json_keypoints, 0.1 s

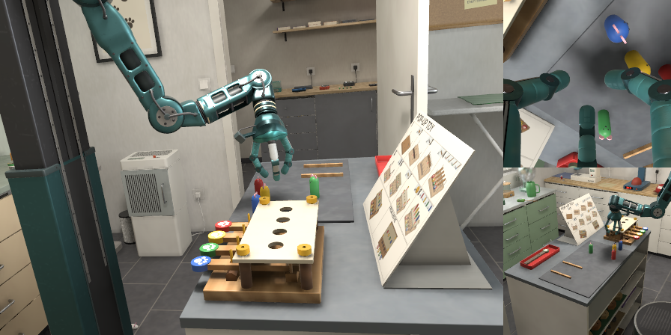R 461 94 138, 6 1 -100, -22 98 -1, 41, tips 0 -29 152, 26 15 152, -24 14 152. Base. Camera 612 -959 466, -19 94 -28, 98 17 -10
{"arm": {"points": [454.1, 92.7, 257.7, 468.2, 63.7, 138.1, 454.6, 123.6, 137.8], "thumb": [0.0, -29.3, 152.0], "index": [25.6, 14.8, 152.0], "middle": [-24.4, 14.1, 151.8]}, "base": [0.0, 0.0, 0.000]}

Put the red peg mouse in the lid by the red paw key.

{"arm": {"points": [442.6, 145.5, 246.9, 457.4, 118.2, 127.0, 434.6, 175.3, 126.9], "thumb": [0.0, -29.4, 152.0], "index": [25.4, 14.8, 151.8], "middle": [-24.6, 14.0, 151.8]}, "base": [0.1, 0.0, 0.000]}
